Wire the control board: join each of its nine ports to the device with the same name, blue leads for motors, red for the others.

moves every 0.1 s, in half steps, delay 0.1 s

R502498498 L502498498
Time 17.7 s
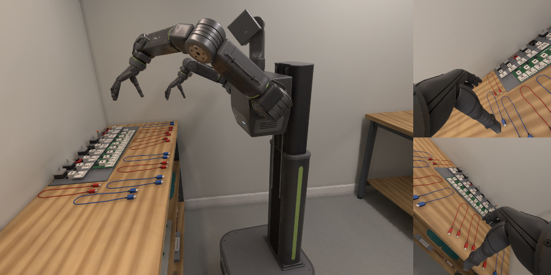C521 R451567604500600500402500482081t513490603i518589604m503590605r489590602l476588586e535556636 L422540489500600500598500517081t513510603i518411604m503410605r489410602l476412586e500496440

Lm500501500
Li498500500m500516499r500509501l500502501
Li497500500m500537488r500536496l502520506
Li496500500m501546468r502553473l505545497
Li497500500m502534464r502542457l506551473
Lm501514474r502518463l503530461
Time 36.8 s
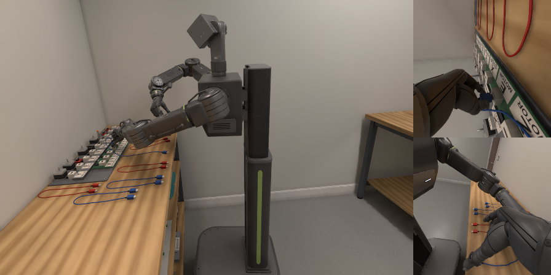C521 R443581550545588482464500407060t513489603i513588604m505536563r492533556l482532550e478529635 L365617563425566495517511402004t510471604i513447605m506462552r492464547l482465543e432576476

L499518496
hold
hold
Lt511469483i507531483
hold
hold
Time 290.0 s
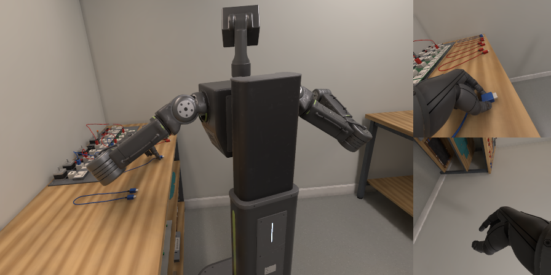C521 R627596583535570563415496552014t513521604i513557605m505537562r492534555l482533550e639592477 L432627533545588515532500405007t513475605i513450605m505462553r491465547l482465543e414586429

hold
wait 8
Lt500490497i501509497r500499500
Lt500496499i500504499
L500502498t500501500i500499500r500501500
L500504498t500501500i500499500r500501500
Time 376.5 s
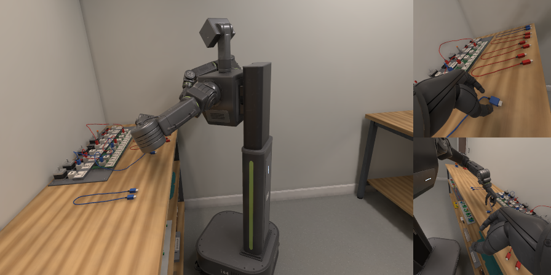C521 R471581609535588467432500427017t512519605i513560605m505536563r492533556l482532550e535529674 L419615545521594526574501433017t512482605i513440605m506464562r491466555l482467550e447567446

L464452415521526473500
L462450415521526473500
L464450415523528471500
L465448417523528471500
L468450424523528473500
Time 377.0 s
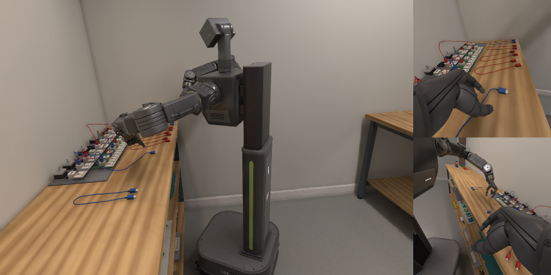C521 R471581609535588467432500427017t512519605i513560605m505536563r492533556l482532550e535529674 L412606528543585531561497421017t512482605i513440605m506464562r491466555l482467550e452552440

L473454431520526477500
L479462442517522481500
L486470453513518484500
L491482470508512489500
hold
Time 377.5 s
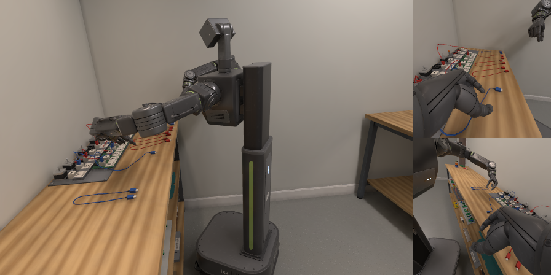C521 R470581608535588467432500427017t512519605i513560605m505536563r492533556l482532550e535529674 L407598515560573533548500412017t512482605i513440605m506464562r491466555l482467550e452552440

hold
hold
hold
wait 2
B498501495
B493504482
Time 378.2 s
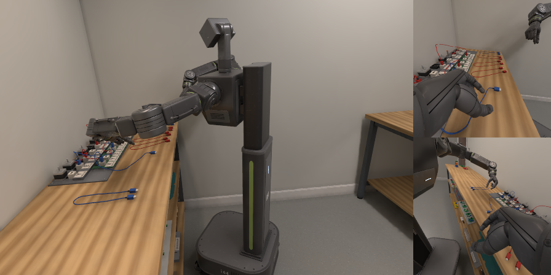C521 R471581609535588467432500427017t512519605i513560605m505536563r492533556l482532550e535529674 L407597514562572532546500411017t512482605i513440605m506464562r491466555l482467550e451553441

L504498499 B487509464
B481514448
B478516438
B477516437
B480514445
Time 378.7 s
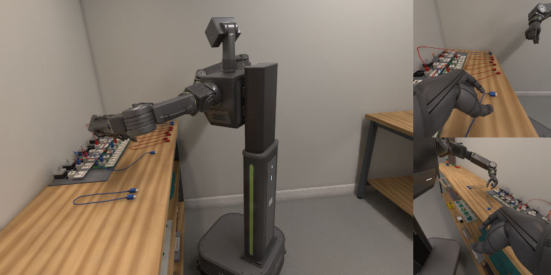C521 R486581608529588462421500439017t512519605i513560605m505536563r492533556l482532550e556529665 L409597525566572522532500405017t512482605i513440605m506464562r491466555l482467550e442553445

B485510460
B493505478
B497504487
B496508479
B491516461
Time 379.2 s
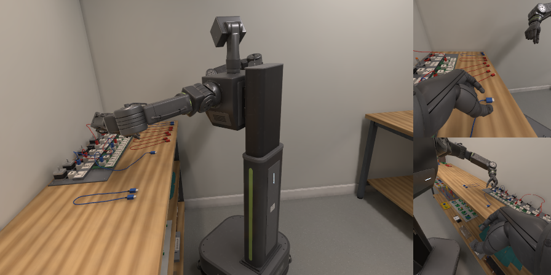C521 R496581607525588459415500448017t512519605i513560605m505536563r492533556l482532550e575529654 L410597533568572514521500402017t512482605i513440605m506464562r491466555l482467550e433553450

B488522445
B486525438
B486524439
B488521447
B492515462
